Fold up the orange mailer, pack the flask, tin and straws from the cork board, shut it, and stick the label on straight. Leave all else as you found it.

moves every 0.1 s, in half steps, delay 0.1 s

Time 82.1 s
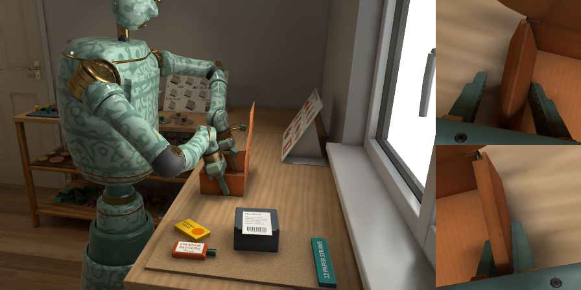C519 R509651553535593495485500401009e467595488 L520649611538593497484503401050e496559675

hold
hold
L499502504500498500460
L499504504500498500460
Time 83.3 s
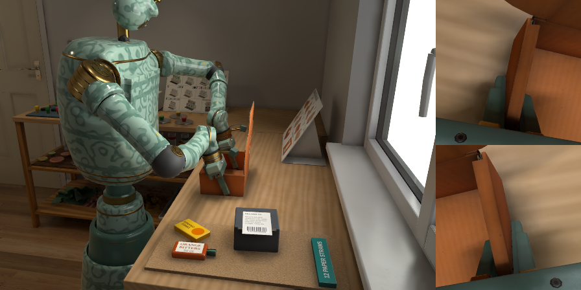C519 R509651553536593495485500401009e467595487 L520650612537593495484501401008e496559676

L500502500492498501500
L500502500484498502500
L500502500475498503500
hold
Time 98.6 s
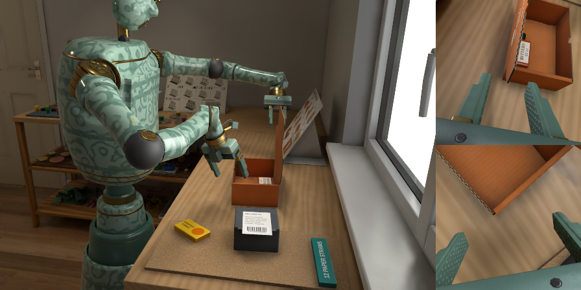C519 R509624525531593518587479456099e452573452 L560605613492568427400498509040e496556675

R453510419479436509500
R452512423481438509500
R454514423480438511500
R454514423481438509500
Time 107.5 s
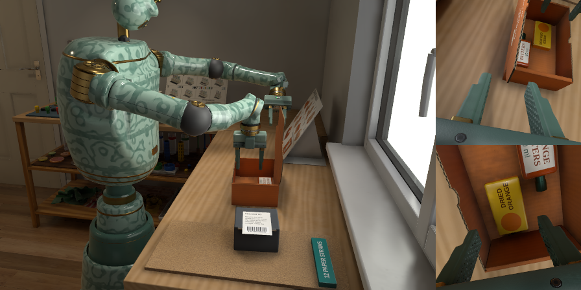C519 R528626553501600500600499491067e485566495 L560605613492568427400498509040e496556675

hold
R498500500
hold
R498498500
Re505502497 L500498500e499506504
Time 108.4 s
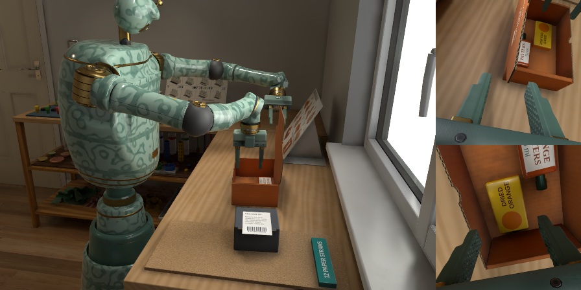C519 R528626553500600500600500491067e487567494 L560605613492568427400498509040e496559677

Re511510491 L498496500e501518510
Re511512491 Le503520510
Re513512492 Le503520510
Re515512492 Le503522510
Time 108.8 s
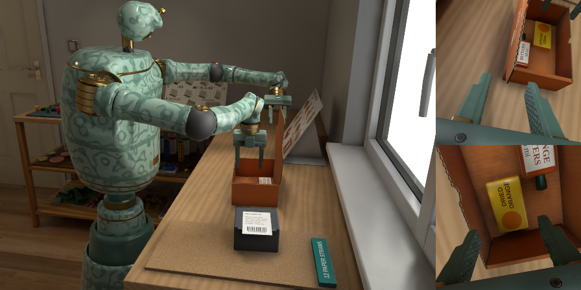C519 R528626553500600500600500491067e489570492 L560605613492568427400499509040e497563679

Re515514492 Le503524510
Re515514492 L498498500e503524510
Re515512492 Le505526511
R500496500e515512492 Le505526511
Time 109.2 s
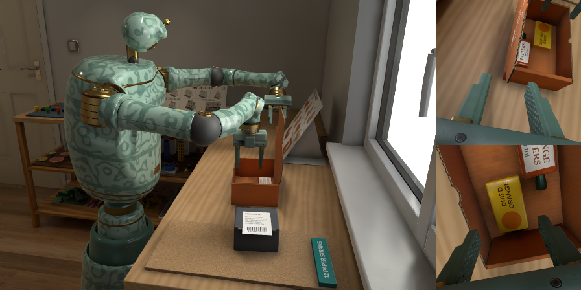C519 R528626553500600500600500491067e492573490 L560605613492568428400498509040e498568682

Re515514492 L496498499e505528509
Re515512492 Le505528509
Re515512492 Le507528507
Re515512494 Le507528505
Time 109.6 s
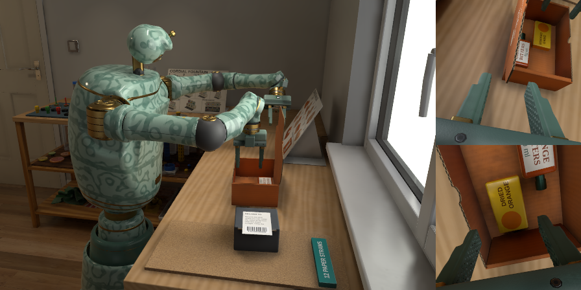C519 R528626553500600500600500491067e496576489 L560605613493568427400499509040e499574684

R498500502e513510494 Le507526505
Re513510494 Le507526505
R498500500e513512494 L498500500e509528505
Re513512494 L498500500500502500500e510530503
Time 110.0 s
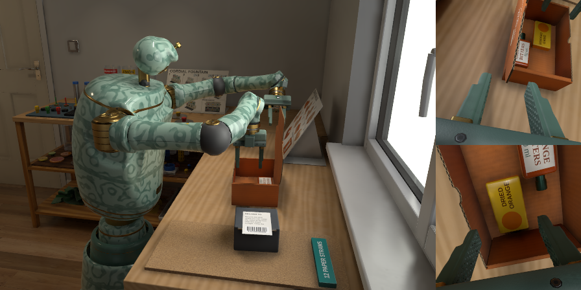C519 R527626553500600500600500491067e499578487 L560605613493568427400499509040e500580685

Re513510496 Le510528503
Re511510495 Le508524503
Re508508497 L498500500e508522503
R498500500e506506497 Le506518501
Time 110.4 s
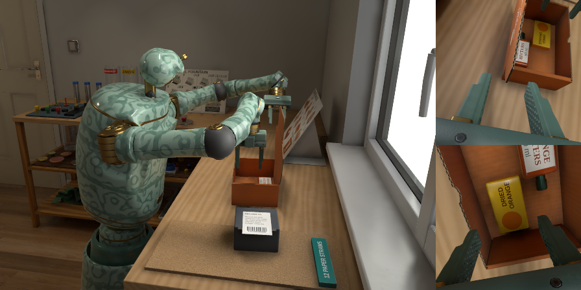C519 R528626553500600500600500491067e501581487 L560605613492568428400499509040e502586686

Re506506499 Le506514501
L498500500
R500502500e504504499 Le504512501
L498500500
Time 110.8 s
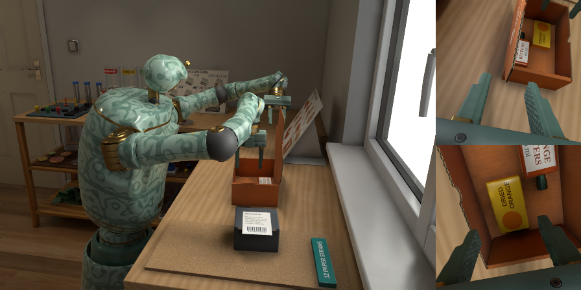C519 R528626553500600499600500491067e502581486 L560605613492568427400499509040e503588686

hold
hold
hold
hold
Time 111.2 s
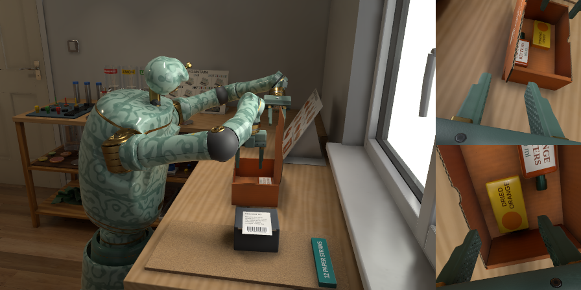C519 R527626553500600499600500491067e503581486 L560605613492568427400499509040e503589686

R500500500
R500496488
R501490448
R503486409498502500500
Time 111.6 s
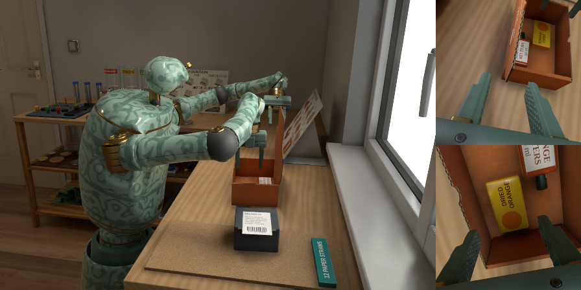C519 R528626551500600499600500491067e501581482 L560605613492568427400499509040e503589686

R503490389496502501500
R502494383494502501500
R502496385494502501500
R506496384494500501500e455512433
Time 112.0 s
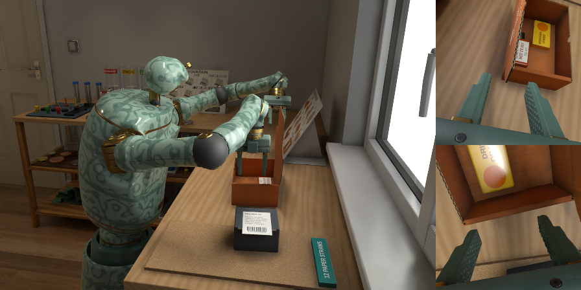C519 R528624527500600497599500489067e492581465 L560605613492568427400499509040e503589686

R510496382494500501500e454516439
R518500385494502501500e459516450
R526502387494502501500
R536504390
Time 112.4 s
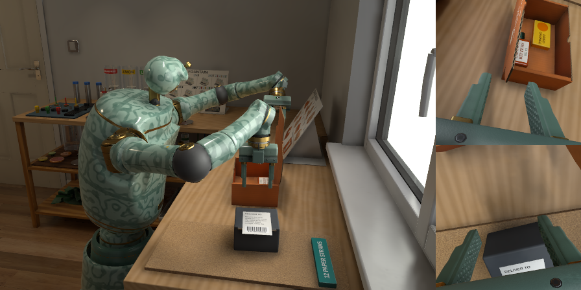C519 R532624499499600493599500489067e482585454 L560605613492568427400499509040e503589686

R547508394496502501500
R554510401
R564512406496500499500
R571514409494500499500
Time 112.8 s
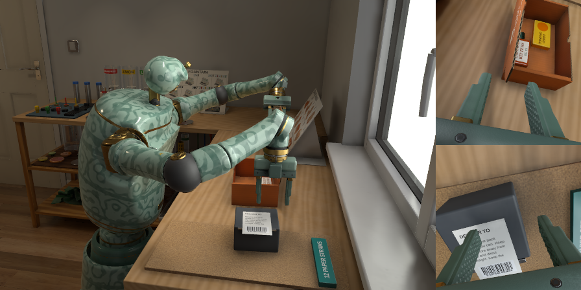C519 R544626477498600492599501488067e482589452 L560605613492568427400499509040e503589686

R577516412
R574516419
R564514430496502497500
R555512441
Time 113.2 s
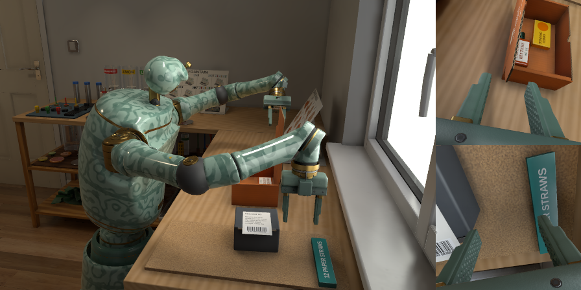C519 R558629460498599490599501488067e491592461 L560606613492568428400499509040e503589686

R545510454496500499500
R526506475
hold
hold
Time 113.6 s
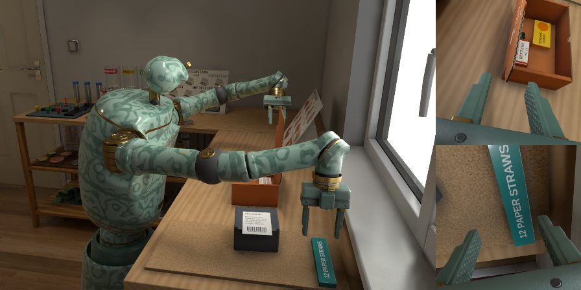C519 R566630452497599489599501487067e497591471 L560606613492568427400498509040e503589686

hold
hold
hold
hold
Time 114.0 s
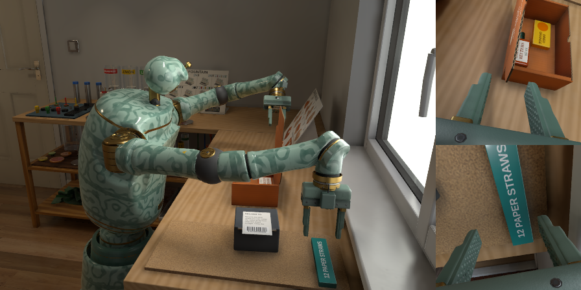C519 R566630452498599488599500487067e497591471 L560605613492568427400499509040e503589686

hold
R504524517
R508550531
R508556529
R505550521500502498500
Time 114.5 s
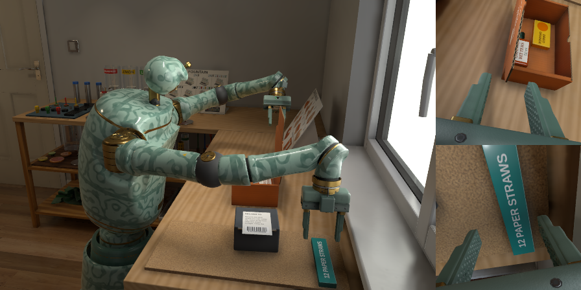C519 R567638456498599488599501487067e497596470 L560606613492568427400498509040e503589686

R502542512
R500538502
R500534498
R499530496
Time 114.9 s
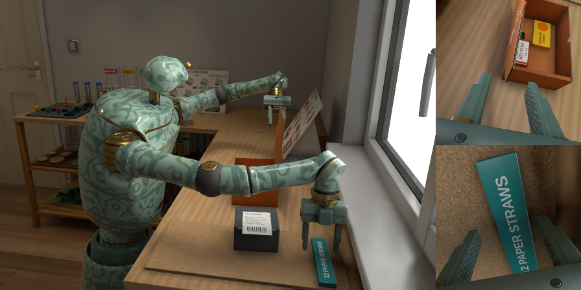C519 R568647458499599488599500486067e497601470 L560605613492568427400499509040e503589686

R498518498
hold
hold
hold
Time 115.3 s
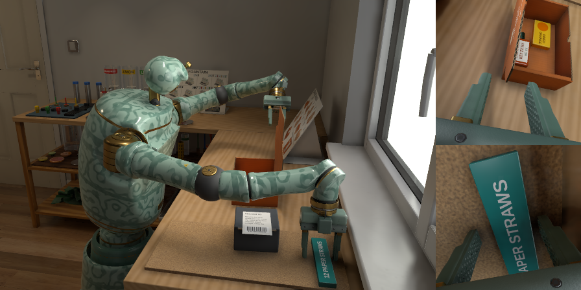C519 R568651458499599488599500486067e497602470 L560606613492568427400498509040e503589686

hold
hold
R498498498
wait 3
R498498500500500500497
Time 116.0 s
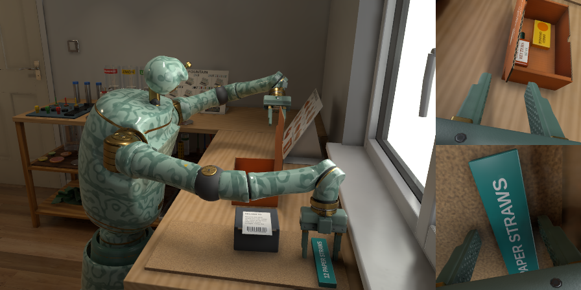C519 R568650458499599488599500486067e496602470 L560606613492568427400498509040e503589686

hold
R498498500500500500497
hold
R500498502500500500497
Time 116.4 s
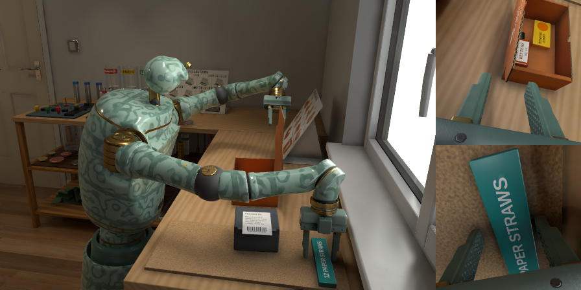C519 R567650458499599488599500486061e496602470 L560606613492568427400498509040e503589686

hold
R498498500500500500497
hold
R498498500500500500497
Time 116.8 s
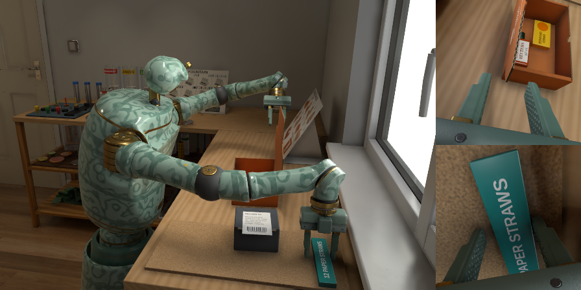C519 R567650458498599488599500486055e496602470 L560606613492568427400498509040e503589686

hold
R500498500500500500497
hold
R498500500500500500497
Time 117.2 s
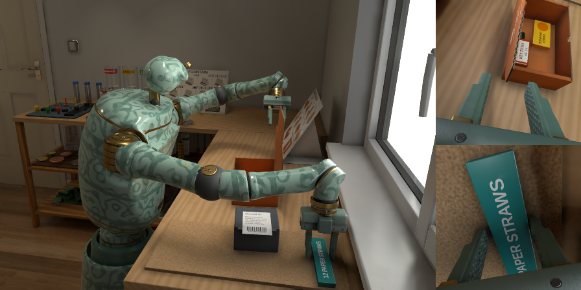C519 R568650458498599488599500486046e497602470 L560606613492568427400498509040e503589686

hold
R498498500500500500497
hold
R500498500500500500497
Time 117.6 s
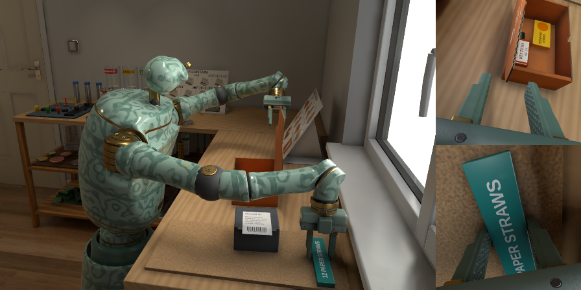C519 R568650458498599489599500486040e497602470 L560606613492568427400499509040e503589686

hold
R498498502500500500497
hold
R498500500
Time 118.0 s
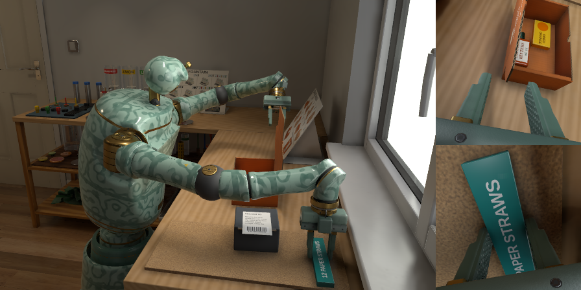C519 R567650458498599489599500486039e497602470 L560605613492568427400499509040e503589686

hold
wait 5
R500464500
R497426504
R490408513
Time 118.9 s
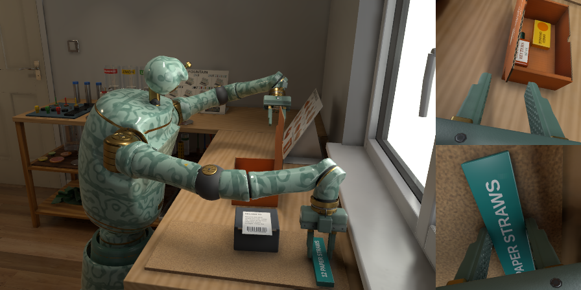C519 R568643458498599489599500486039e497598470 L560606613492568427400498509040e503589686

R481414524
R459438545
R438458568498498498500
R422472582
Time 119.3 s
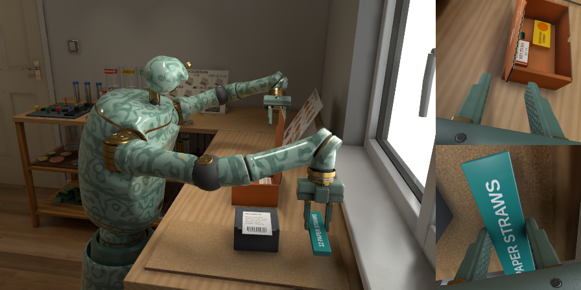C519 R560629467500599487599499487039e491594462 L560606613492568427400498509040e503589686

R413478589502498502500
R413482591
R416484593502498502500
R424484594502498502500
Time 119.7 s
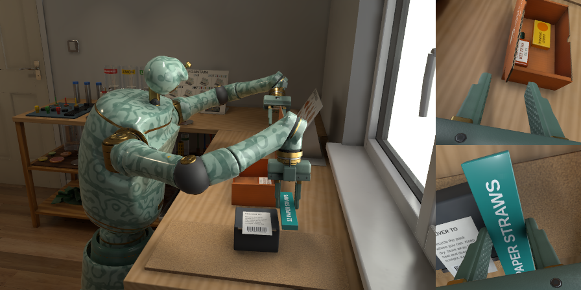C519 R542624487500599487599498489039e484588455 L560605613492568427400498509040e503589686

R429486601
R442490609502498502500
R454494615
R469500619
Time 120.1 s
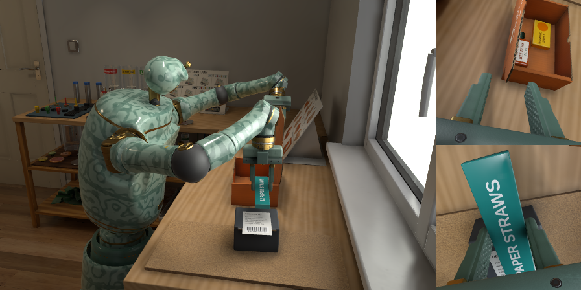C519 R530622510500599487599499490039e487580460 L560606613492568427400498509040e503589686

R483504623502498502500
R499506621
R509510620e551500596
R517514622e548508606
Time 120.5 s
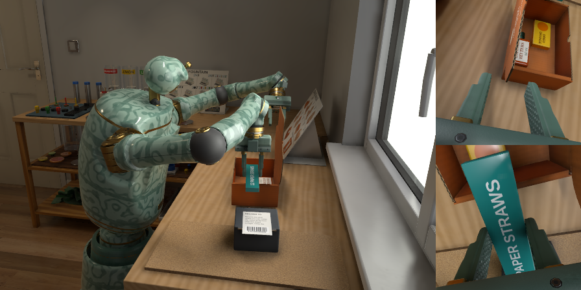C519 R529623536499599487600500490039e498577478 L560606613492568428400499509040e503589686

R522516620e539512608
R522520618e531516609
R521528610e524524606
R517550581
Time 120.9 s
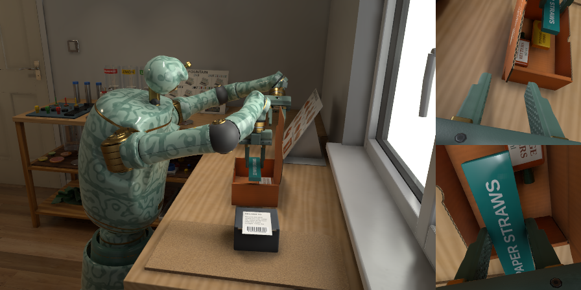C519 R534627558499599487600500490039e506580502 L560606613492568428400499509040e503589686

R511570548
R505570521
R503558508
R501546504
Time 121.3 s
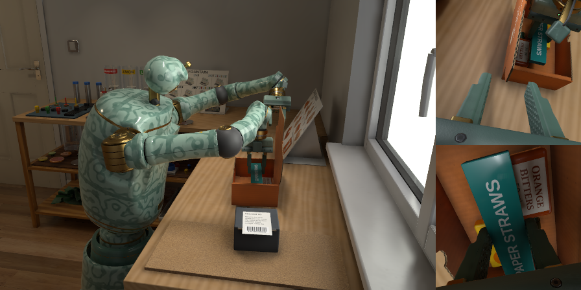C519 R536642567499599487600500490039e507590508 L560606613492568428400498509040e503589686

R500536502
R500520500
R500506500
hold
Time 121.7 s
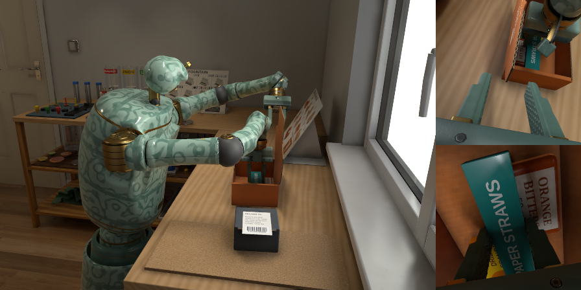C519 R536647567499599488600500490039e508594508 L560605613492568427400499509040e503588686

R498502500500498500500
hold
R500498500500500500500 Le500510500
hold
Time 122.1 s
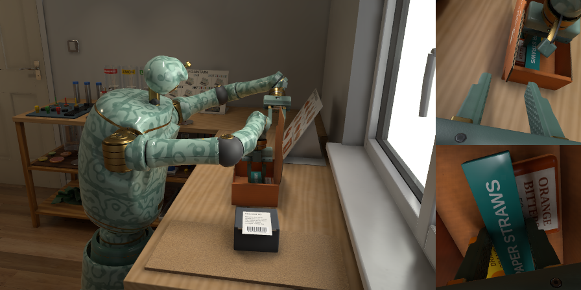C519 R536647567499599488600500491039e508594508 L560605613492568427400499509040e503589686

hold
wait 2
R498500500500500500510
hold
hold
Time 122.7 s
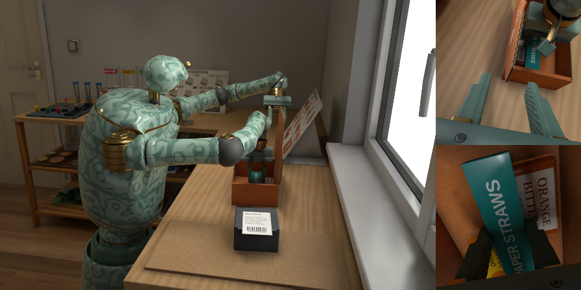C519 R536647567499599488600500491049e508594508 L560606613492568427400499509040e503590686

hold
R498490500
R496462499
R494434497
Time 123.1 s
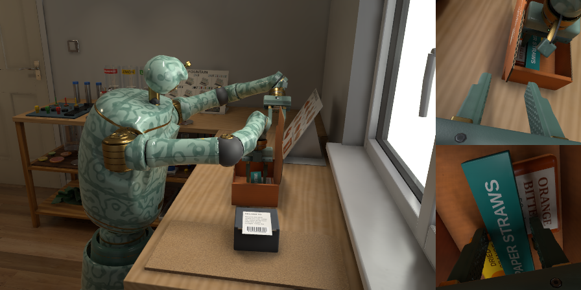C519 R536645567499599488600500491049e507591508 L560606613492568427400498509040e503590686

R489414492502500500500
R485406480506500499500
R484420453520500499500
R488438428536500499500
